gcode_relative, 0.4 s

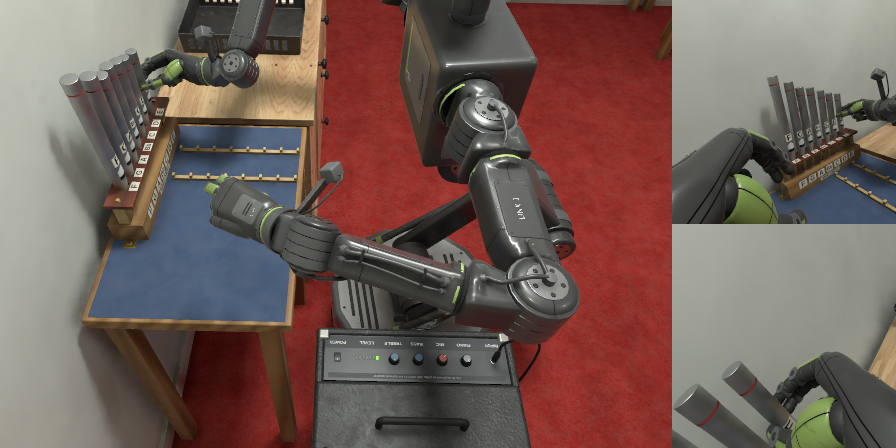R 660 -140 991, 90 30 -31, 32 -95 1, 16, tips 15 32 124, 24 62 125, 6 63 125, -10 42 56, -22 42 51. L 442 275 1054, 14 -62 -77, -82 36 -44, 36, tips 15 -21 124, 24 -73 125, 6 -72 126, -10 -40 66, -21 -39 59. Base. Camera 356 858 1717, -8 -61 -79, -99 11 1

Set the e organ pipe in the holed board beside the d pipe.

T1 G91 G1 X0.6 Y1.4 Z-4.0 A-0.4 B0.1 C0.0 S1.6
T1 M100 (thumb) -0.9 -7.9 2.4
T1 M100 (index) 0.0 4.5 1.7
T1 M100 (middle) 0.5 3.8 2.0
